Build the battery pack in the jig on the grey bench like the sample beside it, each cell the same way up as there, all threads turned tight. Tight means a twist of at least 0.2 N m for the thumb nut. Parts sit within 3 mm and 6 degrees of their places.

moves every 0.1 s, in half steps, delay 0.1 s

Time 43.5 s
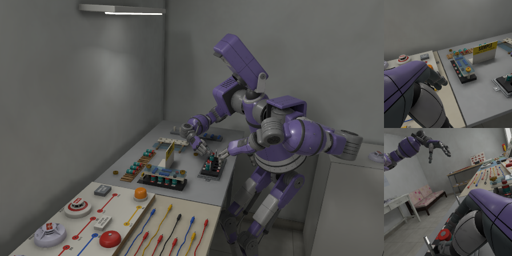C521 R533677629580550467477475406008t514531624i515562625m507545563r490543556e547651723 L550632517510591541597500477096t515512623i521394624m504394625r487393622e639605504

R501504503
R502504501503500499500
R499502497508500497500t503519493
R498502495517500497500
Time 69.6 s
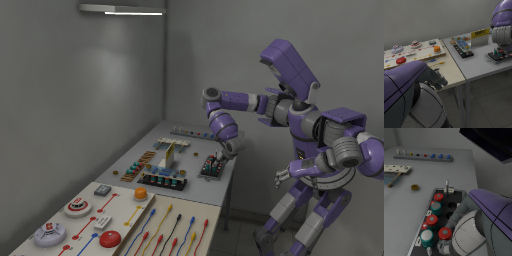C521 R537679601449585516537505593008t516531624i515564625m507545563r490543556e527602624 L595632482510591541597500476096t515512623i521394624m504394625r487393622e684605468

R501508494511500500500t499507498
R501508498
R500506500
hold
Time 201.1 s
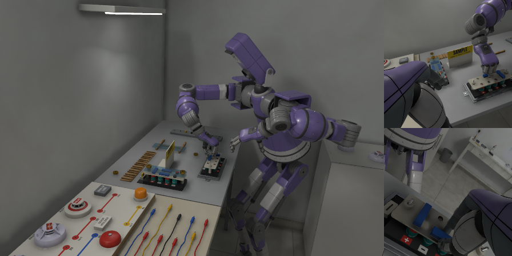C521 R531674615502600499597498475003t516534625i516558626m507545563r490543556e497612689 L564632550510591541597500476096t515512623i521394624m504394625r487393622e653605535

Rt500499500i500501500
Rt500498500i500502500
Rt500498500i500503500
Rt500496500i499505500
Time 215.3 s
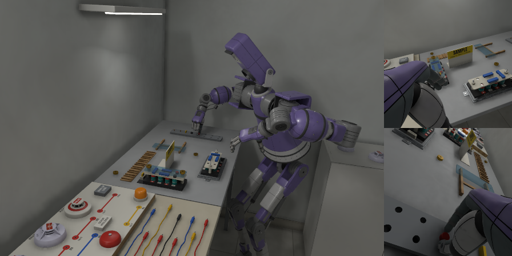C521 R517685727500600500457500410006t515533624i515564626m507544574r490540566e594619767 L564632550510591541597500476096t515512623i521394624m504394625r487393622e653605535

Rt500499500i501493500
Rt500504499i501494498
Rt501508497i502492496m500500497r500500497
R501500503i501493497
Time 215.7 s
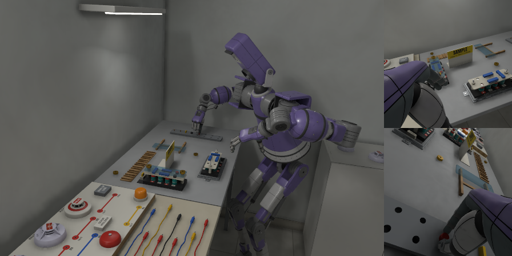C521 R517685727500600500457500410005t515532625i515560627m507544574r490540566e594619767 L564632550510591541597500476096t515512623i521394624m504394625r487393622e653605535

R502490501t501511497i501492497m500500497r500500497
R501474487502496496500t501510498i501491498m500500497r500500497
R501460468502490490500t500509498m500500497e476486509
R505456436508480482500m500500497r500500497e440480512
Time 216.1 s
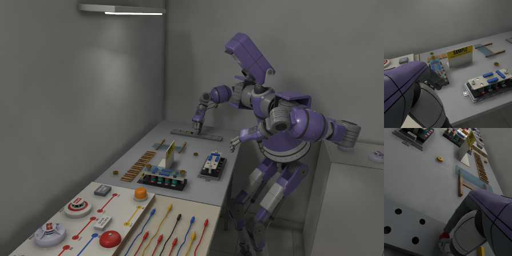C521 R518683726501600500457501410003t515534624i515560626m507544570r490540562e594617767 L564632550510591541597500476096t515512623i521394624m504394625r487393622e653605535

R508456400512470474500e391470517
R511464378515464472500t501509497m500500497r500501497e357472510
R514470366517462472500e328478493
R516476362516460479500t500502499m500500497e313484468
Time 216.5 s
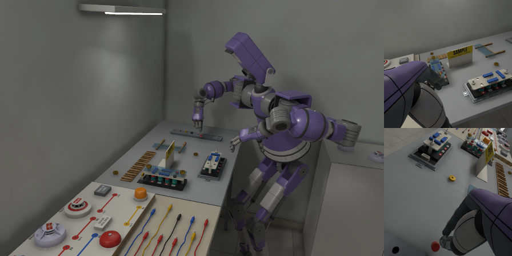C521 R520674707516598510478514404000t515541623i517553624m507544567r490541559e573612770 L564632550510591541597500476096t515512623i521394624m504394625r487393622e653605535

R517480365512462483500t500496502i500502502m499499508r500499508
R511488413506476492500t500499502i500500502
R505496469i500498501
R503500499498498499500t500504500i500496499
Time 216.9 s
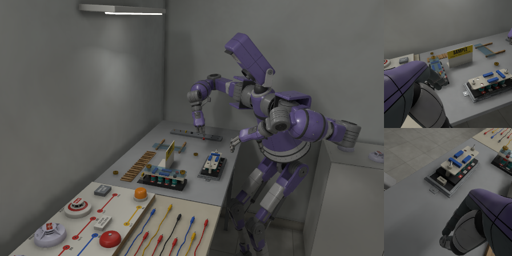C521 R524669682523594526505525403000t515539624i517555626m506543572r490540564e538609761 L564632549510591541597500476096t515512623i521394624m504394625r487393622e653605535

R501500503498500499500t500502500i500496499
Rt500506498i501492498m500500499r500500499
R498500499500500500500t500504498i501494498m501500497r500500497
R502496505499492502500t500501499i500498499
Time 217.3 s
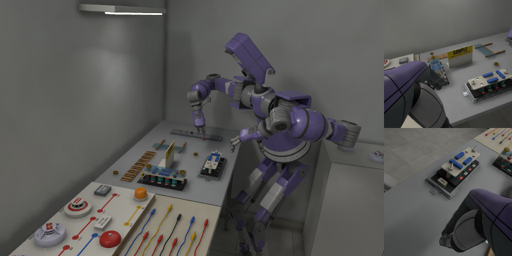C521 R524669682523594525505525403000t515540625i516552626m506543574r490540566e538609761 L564632550510591541597500476096t515512623i521394624m504394625r487393622e653605535

R504492515497480503500t500494500i499507501m501500500r500500499
R506492531491464505500t500487500i498515500m500500502r500500502
R505498546486446507500t500486500i498516500m499500503r500500503
R508504556484436506500t500490500
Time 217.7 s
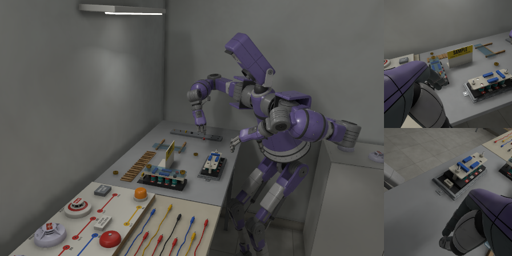C521 R524668686517595525519522404000t515535624i516557626m507543573r490540564e541609762 L564632550510591541597500476096t515512623i521394624m504394625r487393622e653605535

R508510561482428505500i500505500
R506514564480426504500
R505518566479426502500e526506510
R505524566478426499500e515506507
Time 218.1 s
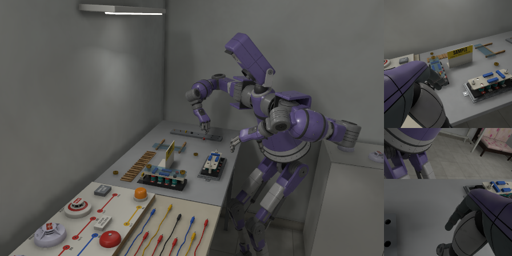C521 R525670698502599517563512423015t515525624i515568626m506543574r490540566e548609765 L564632550510591541597500476096t515512623i521394624m504394625r487393622e653605535

R504530563479426497500e507506503 Le500500500
R501536551485440495500
R501542536491458496500
R502538521495476498500
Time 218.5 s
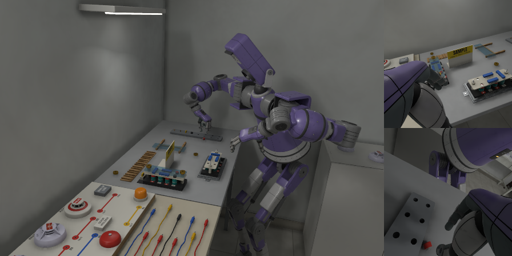C521 R526676710499600502592502462016t515525624i515568626m506543574r490540566e550610766 L564632550510591541597500476096t515512623i521394624m504394625r487393622e653606535

R499526506
R499514502
R500506500502500501500
hold
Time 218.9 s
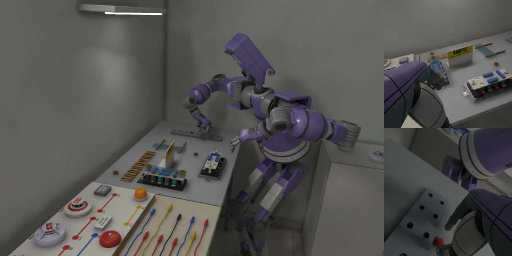C521 R526682713500600499596500472016t515525624i515568626m506543574r490540566e549610765 L564632550510591541597500476096t515512623i521394624m504394625r487393622e653606535

hold
R497502497500486500500
R494504495500472500500
R492504494500468500500
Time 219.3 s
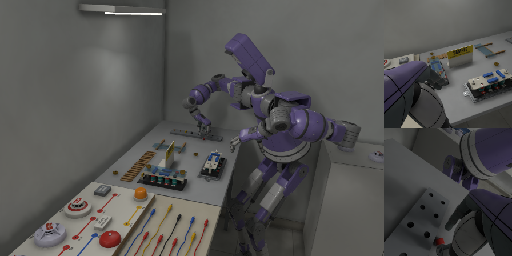C521 R526683713500600500597500475016t515525624i515568626m506543574r490540566e547610765 L564632550510591541597500476096t515512623i521394624m504394625r487393622e653606535

R494504495500472500500
R497510497500484500500
R500518500
R501520503
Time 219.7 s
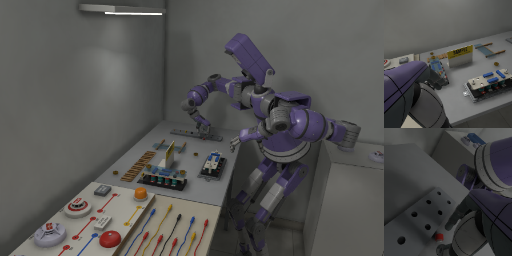C521 R525684711500600500600500494016t515525624i515568626m506543574r490540566e541610762 L564632550510591541597500476096t515512623i521394624m504394625r487393622e653606535

R500518500
R500514500
R500510500
hold
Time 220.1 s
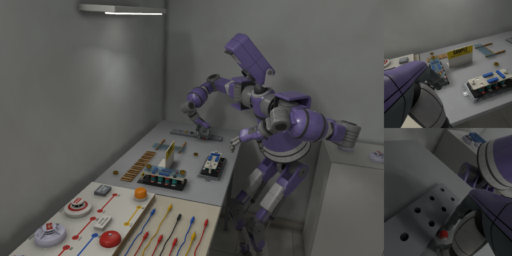C521 R525688712500600500600500494016t515525624i515568626m506543574r490540566e540611761 L564632550510591541597500476096t515512623i521394624m504394625r487393622e653606535

hold
hold
Rt500505500i500494500
hold
Rt500505500i500494500
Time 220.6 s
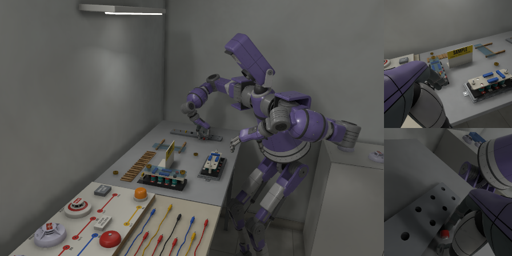C521 R525688712500600500600500494012t515527624i515565626m506543574r490540566e540611761 L564632550510591541597500476096t515512623i521394624m504394625r487393622e653606535

Rt500504500i500494500
Rt500504500i500494500
Ri501494500
Rt500501500i500497499
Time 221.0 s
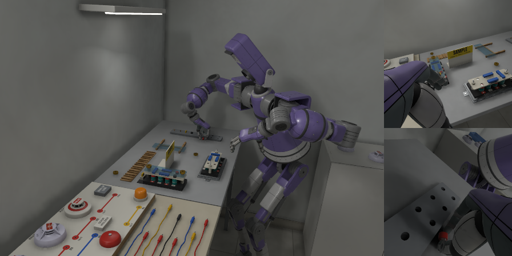C521 R525688712500600500600500494005t515531624i516559626m506543574r490540566e540611761 L564632550510591541597500476096t515512623i521394624m504394625r487393622e653606535

Rt500505498i501493497m500500498r500500498
Rm500500497r500500497
Rt501508498i501493498
Ri501494499m500500497r500500497
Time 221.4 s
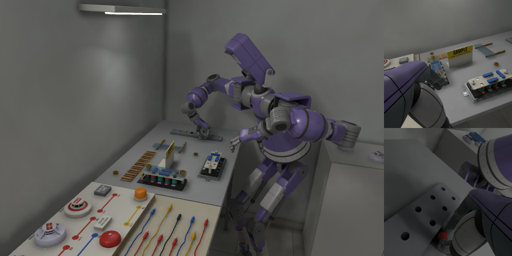C521 R525688712500600500600500494004t515531624i516557625m506543572r490540564e540611761 L564632550510591541597500476096t515512623i521394624m504394625r487393622e653606535

Rm500500497r500500497
Rt500506499m500500497
R499500497500496500500m500500497r500501498
R495500491500492500500
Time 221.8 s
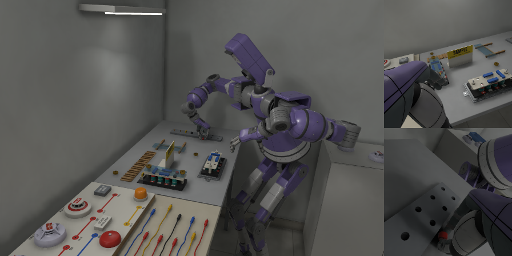C521 R525688712500600500600500494003t515532624i516557626m506544569r490540561e540611761 L564632550510591541597500476096t515512623i521394624m504394625r487393622e653606535

R490500482500486500500
R487500475500480500500m500500498r500501499
R486500472500474500500
R485500469500472500500e450498469
